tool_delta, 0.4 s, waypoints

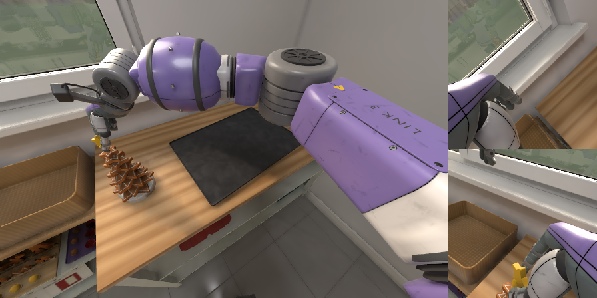R -320 277 282, -29 91 -29, -72 0 69, 10, tips 16 30 124, 15 64 125, 7 45 65, -10 42 58. L -491 163 239, 1 100 0, 29 0 -96, 96, tips 15 12 123, 21 -106 124, 4 -106 125, -13 -107 122. Base. Camera 508, 0 73 68, 100 0 0

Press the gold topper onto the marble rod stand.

R503499494486500532510t499496500i500504500m500500507r500498508 L500500500 B500500499
